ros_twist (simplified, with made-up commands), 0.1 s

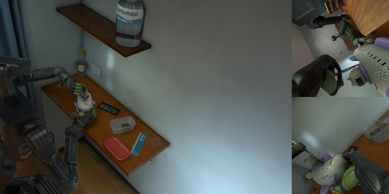R 458 18 80, 45 88 -11, 89 -46 -3, 73, tips 16 3 125, 21 92 126, 4 90 125, -12 85 121, -28 104 102. L 470 21 217, 70 -69 -19, 70 72 -1, 0, tips 15 -40 105, 19 -56 107, 7 -45 62, -10 -43 56, -22 -42 51. Base. Camera -287 -1063 1271, 61 49 -62, 71 -69 14

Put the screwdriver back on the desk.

right_twist: {linear: {x: 0.000, y: 0.000, z: 0.000}, angular: {x: 0.00, y: 0.00, z: 0.00}}
right_gripper: {position: 0.058}
right_thumb: {thumb_x: 0.000, thumb_y: 0.000, thumb_z: 0.000}
right_index: {index_x: 0.000, index_y: 0.000, index_z: 0.000}
right_middle: {middle_x: 0.000, middle_y: 0.000, middle_z: 0.000}
right_ring: {ring_x: 0.000, ring_y: 0.000, ring_z: 0.000}
right_little: {little_x: 0.000, little_y: 0.000, little_z: 0.000}
left_twist: {linear: {x: -0.016, y: -0.001, z: -0.001}, angular: {x: 0.00, y: 0.00, z: -1.21}}
left_gripper: {position: 0.000}
left_thumb: {thumb_x: 0.000, thumb_y: 0.000, thumb_z: 0.000}
left_index: {index_x: 0.000, index_y: 0.000, index_z: 0.000}
left_middle: {middle_x: 0.000, middle_y: 0.000, middle_z: 0.000}
left_ring: {ring_x: 0.000, ring_y: 0.000, ring_z: 0.000}
left_little: {little_x: 0.000, little_y: 0.000, little_z: 0.000}
cmd_vel: {linear: {x: 0.000, y: 0.000}, angular: {z: 0.00}}
